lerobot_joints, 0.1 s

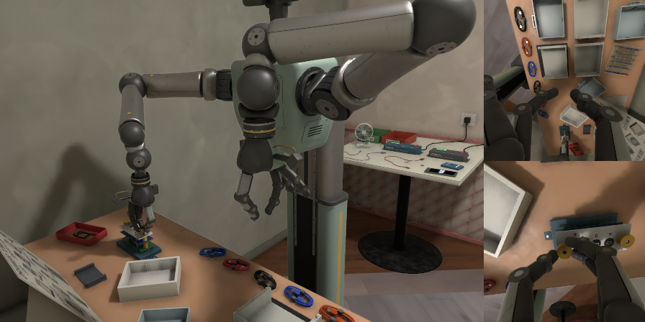R joints 96 43 -118 114 -67 -9 -118, 459 -231 106, 5 -5 -100, 11 -99 5, 18, tips 0 -18 145, 23 9 144, 0 18 147, -23 77 145. L joints 144 60 -130 127 -82 24 -30, 415 324 344, 1 1 -100, 100 0 1, 18, tips 0 18 145, 23 -103 129, 0 -17 147, -23 -103 129. Torso joints 808. Base. Camera 814 805 645, -57 -76 -30, -79 61 -5
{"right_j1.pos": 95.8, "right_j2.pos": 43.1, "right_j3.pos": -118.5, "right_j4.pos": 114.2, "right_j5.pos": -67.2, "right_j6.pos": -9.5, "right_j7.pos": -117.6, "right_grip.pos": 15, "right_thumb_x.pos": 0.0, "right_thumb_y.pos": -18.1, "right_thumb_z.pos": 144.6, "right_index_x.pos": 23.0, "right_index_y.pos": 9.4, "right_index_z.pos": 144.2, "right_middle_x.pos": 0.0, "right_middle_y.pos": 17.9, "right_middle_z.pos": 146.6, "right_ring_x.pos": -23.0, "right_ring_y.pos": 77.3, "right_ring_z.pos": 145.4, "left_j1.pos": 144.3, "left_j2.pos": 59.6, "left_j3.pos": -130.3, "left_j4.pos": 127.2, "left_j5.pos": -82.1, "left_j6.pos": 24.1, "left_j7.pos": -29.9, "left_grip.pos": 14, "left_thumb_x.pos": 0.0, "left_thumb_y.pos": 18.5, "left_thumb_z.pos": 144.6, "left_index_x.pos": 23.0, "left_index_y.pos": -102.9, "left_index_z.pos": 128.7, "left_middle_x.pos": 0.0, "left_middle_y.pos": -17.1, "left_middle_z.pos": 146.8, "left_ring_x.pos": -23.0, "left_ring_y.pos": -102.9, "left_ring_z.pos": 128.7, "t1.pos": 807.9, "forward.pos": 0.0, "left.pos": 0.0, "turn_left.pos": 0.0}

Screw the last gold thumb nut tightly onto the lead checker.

{"right_j1.pos": 94.7, "right_j2.pos": 42.9, "right_j3.pos": -118.8, "right_j4.pos": 113.4, "right_j5.pos": -66.4, "right_j6.pos": -10.3, "right_j7.pos": -118.2, "right_grip.pos": 2, "right_thumb_x.pos": 0.0, "right_thumb_y.pos": -12.0, "right_thumb_z.pos": 142.4, "right_index_x.pos": 23.0, "right_index_y.pos": 8.8, "right_index_z.pos": 144.1, "right_middle_x.pos": 0.0, "right_middle_y.pos": 9.1, "right_middle_z.pos": 143.6, "right_ring_x.pos": -23.0, "right_ring_y.pos": 77.8, "right_ring_z.pos": 145.2, "left_j1.pos": 144.0, "left_j2.pos": 59.7, "left_j3.pos": -130.4, "left_j4.pos": 127.2, "left_j5.pos": -81.8, "left_j6.pos": 23.7, "left_j7.pos": -29.9, "left_grip.pos": 15, "left_thumb_x.pos": 0.0, "left_thumb_y.pos": 18.5, "left_thumb_z.pos": 144.5, "left_index_x.pos": 23.0, "left_index_y.pos": -102.5, "left_index_z.pos": 128.3, "left_middle_x.pos": 0.0, "left_middle_y.pos": -17.8, "left_middle_z.pos": 146.4, "left_ring_x.pos": -23.0, "left_ring_y.pos": -102.5, "left_ring_z.pos": 128.3, "t1.pos": 811.4, "forward.pos": -0.1, "left.pos": 0.0, "turn_left.pos": 0.0}
